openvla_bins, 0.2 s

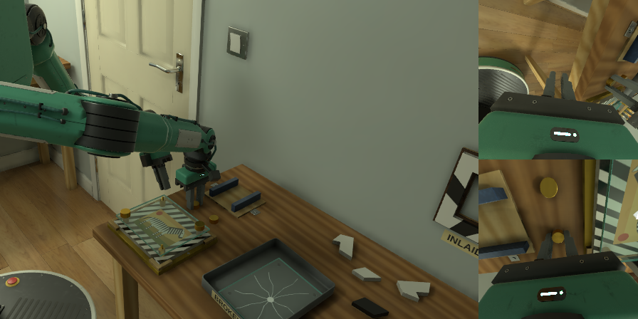R -127 124 1203, -9 86 50, -70 30 -65, 24. L -236 83 1327, 28 95 13, 66 -9 -75, 13. Base. Camera 1529, 10 -86 -49

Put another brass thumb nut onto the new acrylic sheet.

128 126 126 128 128 128 0 128 128 128 128 128 128 29 128 128 128
